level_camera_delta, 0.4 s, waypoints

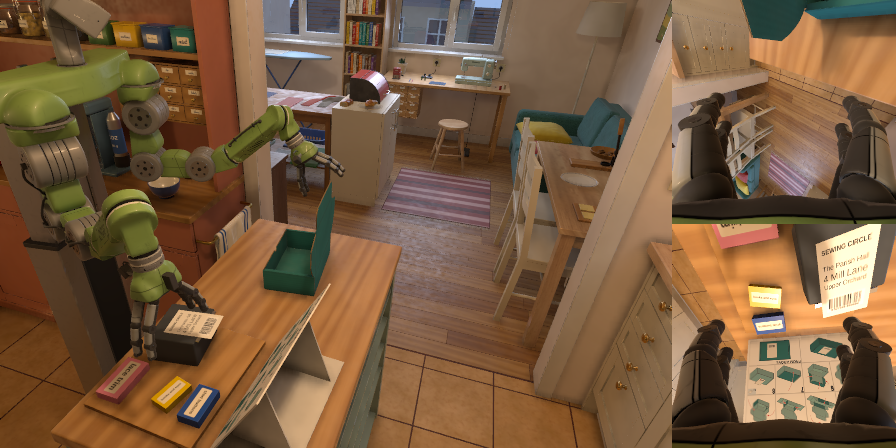R -314 630 636, 16 98 -8, 42 1 91, 126, tips 19 -74 147, 18 74 146, -18 74 147, -18 -74 147. L -27 610 1312, 57 82 -9, -81 57 13, 126, tips 19 74 147, 18 -74 147, -18 -74 147, -18 74 147. Base. Camera 808, 2 51 86, 100 -3 0

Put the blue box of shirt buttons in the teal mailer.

R533551456501493503473t500517500i500483500m500485500r500515500 L500500500500500500474t500484500i500519500m500519500r500482500 B500500500
